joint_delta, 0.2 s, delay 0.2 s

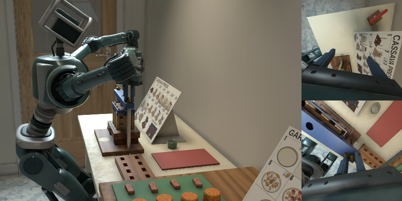R joints 125 52 -101 128 -62 91 24, 317 -177 258, 0 0 -100, 77 -64 0, 20. L joints 120 52 -97 98 -69 104 -65, 440 263 306, 0 0 -100, 93 -37 0, 98. Torso joints 301. Base. Camera -41 -1652 658, 29 92 -26, 96 -29 3

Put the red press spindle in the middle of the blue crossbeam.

R500501499499500500503512 B500500500
